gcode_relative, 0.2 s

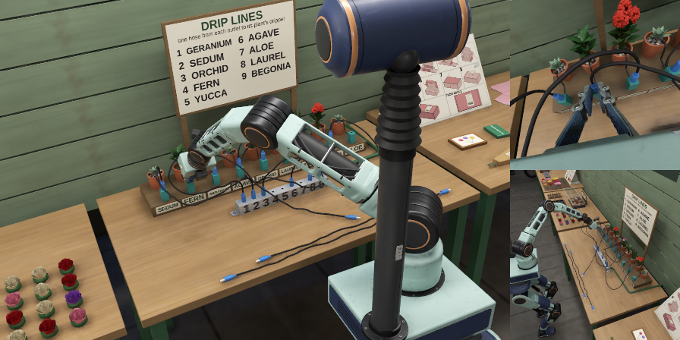R 744 307 108, 71 4 -71, 5 -100 -1, 13. Base. Camera -688 583 984, 81 -28 -52, -37 -93 -8

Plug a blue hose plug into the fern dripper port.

G91 G1 X0.0 Y0.0 Z0.0 A0.0 B0.0 C0.0 S27.2
